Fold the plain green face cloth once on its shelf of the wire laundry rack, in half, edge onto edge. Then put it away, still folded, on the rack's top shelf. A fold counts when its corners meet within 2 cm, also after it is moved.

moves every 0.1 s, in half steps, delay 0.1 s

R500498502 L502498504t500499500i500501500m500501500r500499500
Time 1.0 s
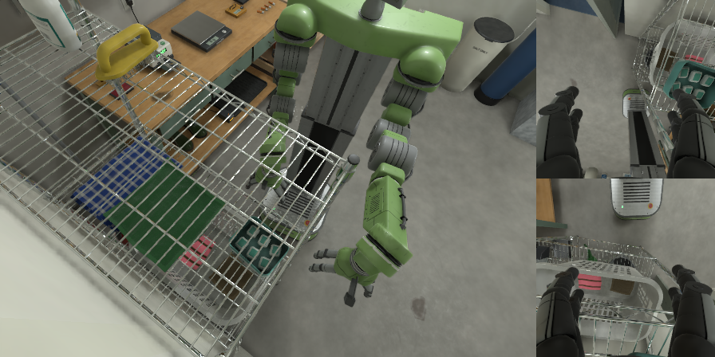C562 R517744367500600500591500460126t518426647i518574647m482574647r482426647e529709439 L562688281500600500409500541126t518574647i518426647m482426647r482574647e592650349

R502502506498500504500t500506500i500494500m500494500r500506500 L500504496498498506500t500494500i500506500m500506500r500494500
R503506514495498512500t500512500i500489500m500489500r500511500 L499514484493498516500t500488500i500512500m500512500r500488500
R501506520493498518500t500511500i500489500m500489500r500511500 L499526476489498524500t500489500i500511500m500511500r500489500
R497498524487500521500t500509499i500490499m500490499r500510499 L503530474485498529500t500491500i500511500m500511500r500489500
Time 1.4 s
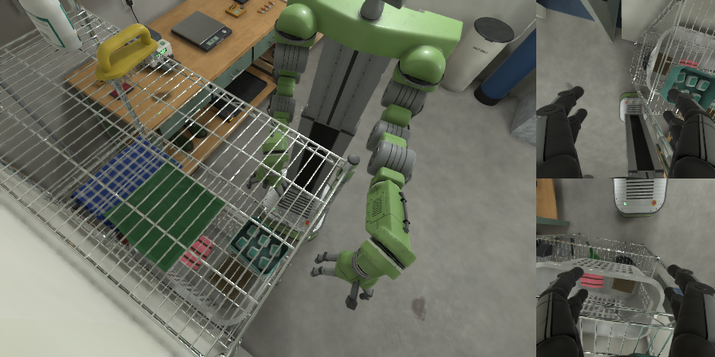C562 R517745369495600498592504460113t518435647i518565647m482565647r482435647e530711440 L561690279493600497408495540113t518565647i518435647m482435647r482565647e593654348

R489480522481502517500t500506500i500489500m500489500r500511500 L509534480483498531500t500494500i500511500m500511500r500489500
R479460517478504511500t500505500i500489500m500489500r500511500e501510518 L514532493481500533500t500495500i500511500m500511500r500489500e541590516
R470442511474506507500t500505500i500488500m500488500r500512500e499508522 L520528511479502533500t500495500i500511500m500511500r500489500e527544517
R468432509472508505500t500507500i500489500m500489500r500511500 L529526529477504533500t500493500i500511500m500511500r500489500
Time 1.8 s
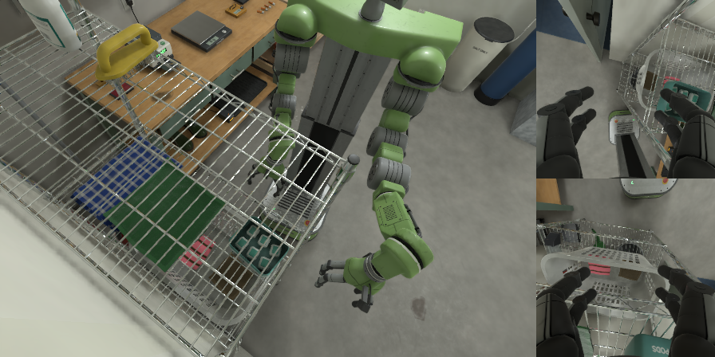C562 R513739372484597484590508457092t518444647i518552647m482552647r482448647e531716448 L562697274471594485411479541092t518556647i518449647m482449647r482551647e599673348

R466426509472506505500t500508500i500489500m500489500r500511500 L542524556475506531500t500492500i500511500m500511500r500489500
R466424509474506507500t500508500i500488500m500488500r500512500 L553524580477508529500t500492500i500512500m500512500r500488500
R464424506474506509500t500509500i500488500m500488500r500512500 L558520595479508523500t500491500i500512500m500512500r500488500
R460424504476506511500t500509500i500488500m500488500r500512500 L560520603481508517500t500491500i500512500m500512500r500488500
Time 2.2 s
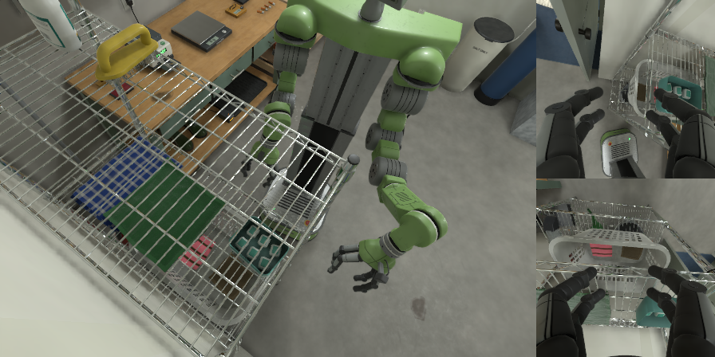C562 R506724372479592466588502452068t518454647i518538647m482538647r482462647e531716452 L571701286451582470419469549068t518546647i518462647m482462647r482538647e611694362

R454430498478506511500t500509500i500488500m500488500r500512500 L554518606484508511500t500492500i500512500m500512500r500488500
R446436494480506511500t500511500i500493500m500493500r500507500 L545516608484506507500t500489500i500507500m500507500r500493500
R436444487482506511500t500512500i500494500m500494500r500506500 L527516611486506503500t500488500i500506500m500506500r500494500
R431454485486508511500t500512500i500496500m500496500r500504500 L507516614490508502500t500488500i500504500m500504500r500496500
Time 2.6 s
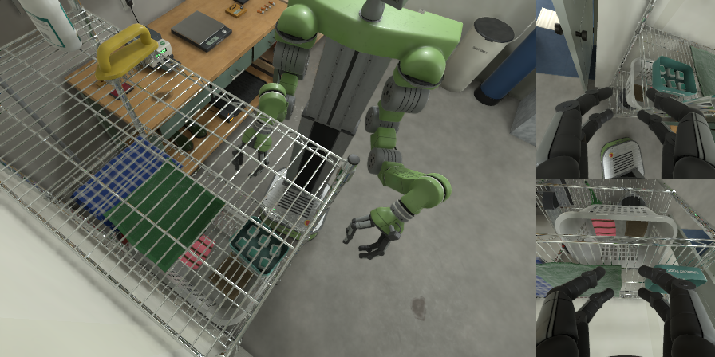C562 R496709371471583453586500449043t518466647i518526647m482526647r482474647e529716449 L581704308443572461423470557044t518534647i518474647m482474647r482526647e620711384

R425466479492508510500t500504499i500492498m500492498r500508498 L481514613494510502500t500495499i500508498m500508498r500492498
R423476477494508508500t500515495i500475491m500475491r500525491 L459510606496510502500t500484494i500525490m500525490r500475490
R421488475496508508500t500502500i500499500m500499500r500501500 L442508600500512500500t500498500i500502500m500502500r500498500
R419496473498508506500t500511497i500489496m500489496r500511496 L430508593504514498500t500490498i500510497m500510497r500490497
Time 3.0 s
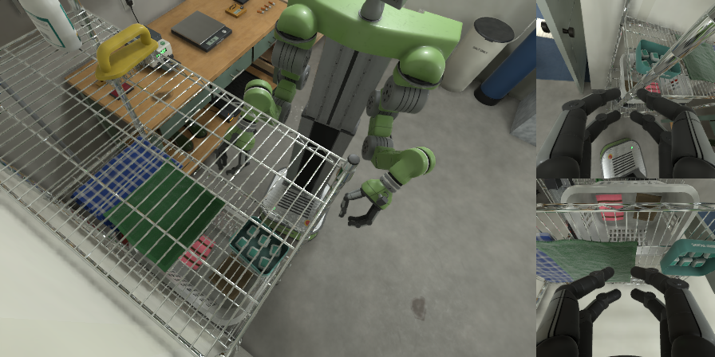C562 R480703366464578450583502444013t518481644i518510643m482510643r482490643e524715440 L576706330440569460427473563012t518519644i518490642m482490642r482510642e621720404

R419502471500506504500t500497502i500513504m500513504r500487504 L420506587504516500500t500504502i500487504m500487504r500513504
R421504473502506504500i500510503m500510503r500490503 L415502578504516500500
R421504475502506504500 L407498568502518500500t500505502
R419504475t500498501 L400496554500518500500
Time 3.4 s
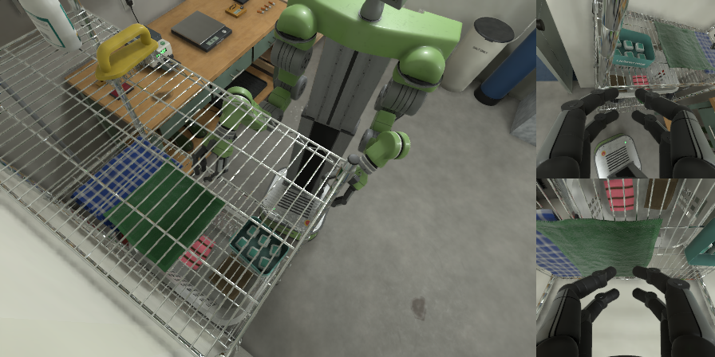C562 R464703360460578452580505441021t518480646i518518646m482518646r482482646e516714432 L561707345437570466433472568022t518520646i518483645m482483645r482517645e620722412

R419502477498504502500 L392494538498516498500
R419502477498504502500e459484476 L387492525496516498500
R419500479498504502500 L385490513492514498500
R419500479 L386492505490512496500
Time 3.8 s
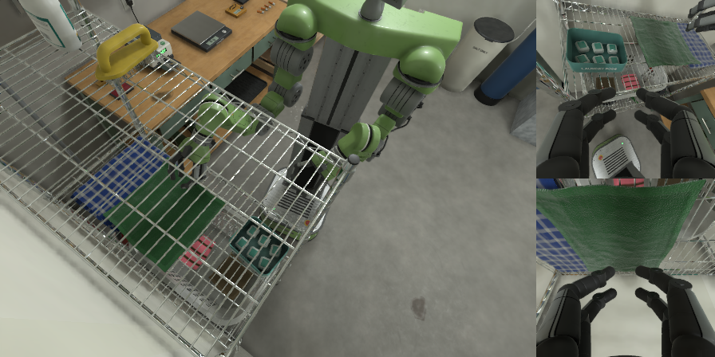C562 R445703354457577453578506438028t518478647i518522647m482522647r482478647e506711426 L536705354434570473441475577028t518522647i518478646m482478646r482522646e613721407

R419500481498504500500 L386494499490510496500
R419498481 L384492495490508496500
R419498481496502500500 L384494493488506495500
R419500483496502500500 L384494493486504493500
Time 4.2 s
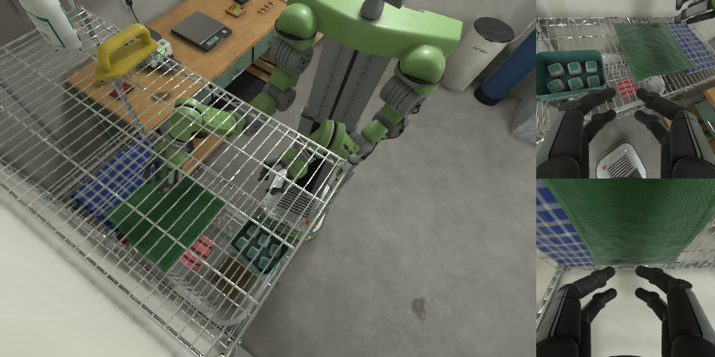C562 R427703350457577454577505436028t518478647i518522647m482522647r482478647e496706421 L512704353436571473446482582028t518522647i518478646m482478646r482522646e598716401

R419500485496504498500 L386496495486504493500
R418498487 L386496497486504495500
R420498489498502498500 L390498499488504497500
R426500491498502498500 L396500500488504497500
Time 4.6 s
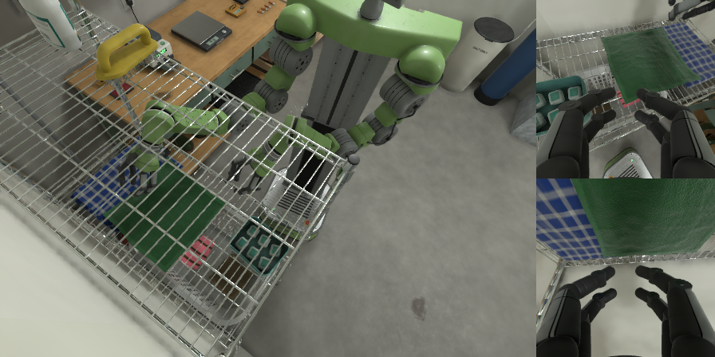C562 R409703346457577453576502435028t518478647i518522647m482522647r482478647e485700417 L487703352438572468448493585028t518522647i518478646m482478646r482522646e581709398

R436498491498502498500 L408500500490504498500
R448498496498502498500 L424498501490504498500
R468496499 L452498502
R490498502500502500500
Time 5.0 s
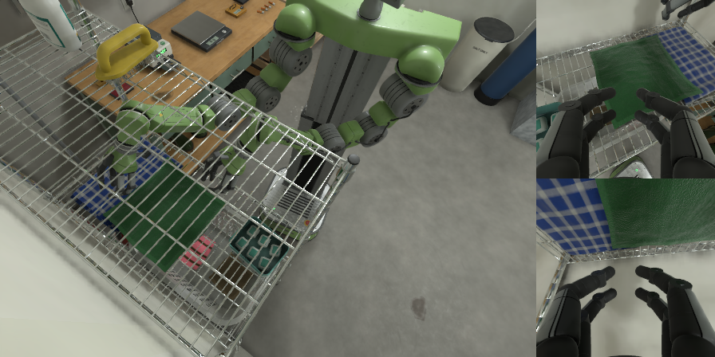C562 R395703345458578453575500434028t518478647i518522647m482522647r482478647e476692416 L469703352439572465450499586028t518522647i518478646m482478646r482522646e568702397

R504498500 L502498500498500502500
hold
hold
hold
